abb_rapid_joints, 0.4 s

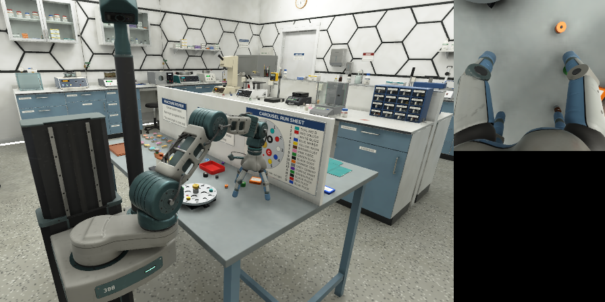R joints -62 -39 44 67 -1 72 12, 45 614 884, 0 -4 -100, 0 100 -4, 160, tips 0 -93 157, 93 0 158, 0 94 158, -93 0 158. Torso joints 538. Base. Camera 762 -120 1407, -73 60 -33, 63 77 2
MoveAbsJ [-61.6,-39.3,44.0,66.9,-1.5,71.5,12.2], vmax, fine, tool0;
g_MoveTo 160.4;
Set_thumb [0.0,-93.0,157.2];
Set_index [93.1,0.0,157.6];
Set_middle [0.0,93.9,157.5];
Set_ring [-93.0,0.0,157.5];
Set_torso [538.1];
Set_base [0.0,0.0,0.0];

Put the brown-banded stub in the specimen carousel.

MoveAbsJ [-61.2,-41.7,42.2,70.3,-2.0,70.3,14.7], vmax, fine, tool0;
Set_thumb [0.0,-93.2,157.1];
Set_index [92.9,0.0,157.8];
Set_middle [0.0,91.0,158.5];
Set_ring [-92.9,0.0,157.7];
Set_base [-0.1,0.0,0.0];
